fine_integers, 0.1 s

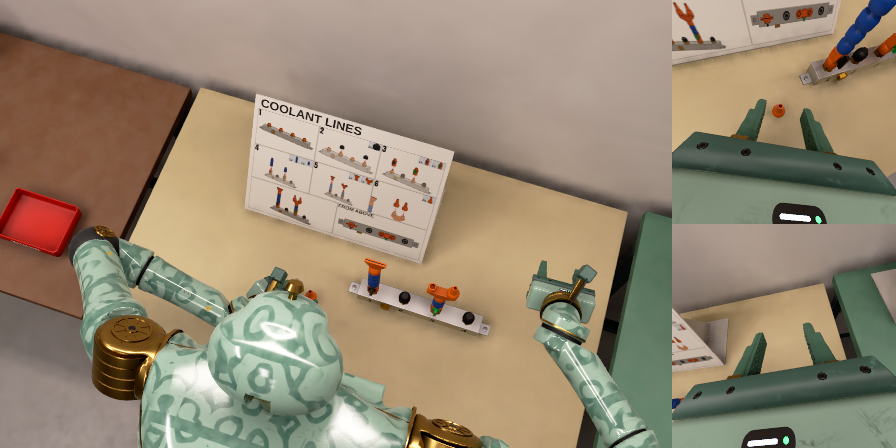R 474 -379 241, 77 2 -64, 3 -100 0, 53. L 328 91 81, 60 -35 -72, -51 -86 -2, 49. Base. Camera -109 -152 1663, 36 13 -93, 32 -95 -1
47449,-37942,24066,-28365,-454,-13285,5273,32753,9142,8065,26510,-7379,10799,4880,0,0,0

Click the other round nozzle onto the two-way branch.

47470,-37945,24050,-28368,-451,-13289,5273,32170,9882,6383,26606,-7188,10726,4880,0,0,0
